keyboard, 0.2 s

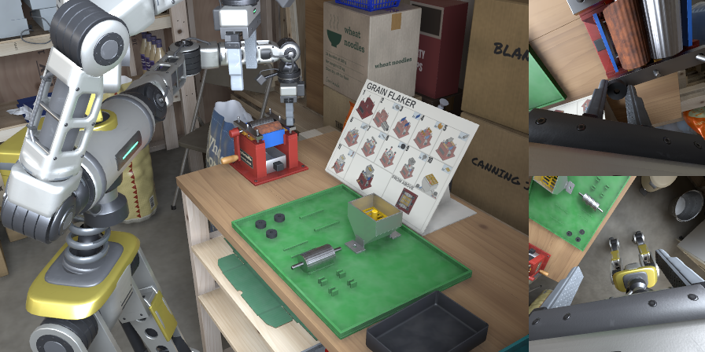R -50 311 968, 0 100 0, -18 0 -98, 110. L 45 651 1556, 0 100 0, 7 0 100, 27. Base. Camera 817, -2 48 88, 100 5 0

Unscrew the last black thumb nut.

L> z10
